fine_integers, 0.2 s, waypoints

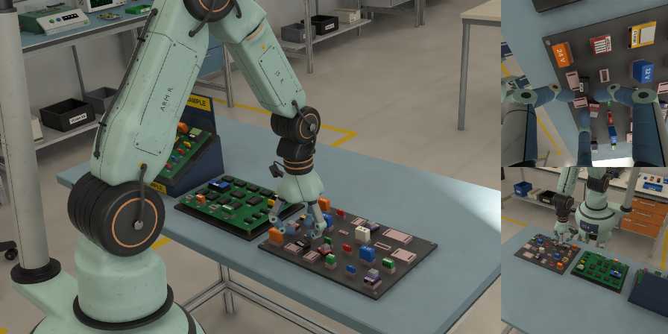R 381 -35 44, 0 0 -100, 74 -68 0, 32, tips 0 -24 133, 21 11 133, -21 12 133. Base. Camera -464 -789 740, 62 66 -43, 69 -71 -9
38087,-3511,4414,28706,12643,-2,3162,0,-2409,13264,2059,1149,13264,-2057,1191,13259,0,0,0

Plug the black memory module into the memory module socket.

38072,-3511,2864,28656,12698,-31,3159,0,-2352,13264,2014,1177,13252,-2013,1149,13252,51,-6,-2
